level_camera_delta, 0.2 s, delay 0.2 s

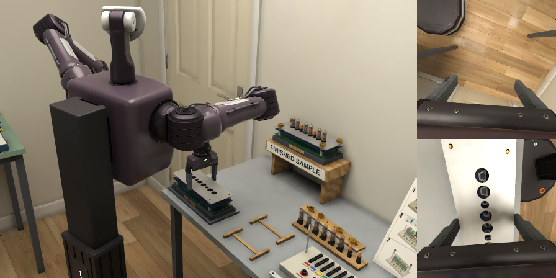R -19 856 1446, 0 100 0, -82 0 -58, 104. L -450 775 1741, 0 100 0, -77 0 64, 110. Base. Camera 1741, 0 42 91, 100 -1 0

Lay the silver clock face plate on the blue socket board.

R500510500500500500488 L500500500 B500500500
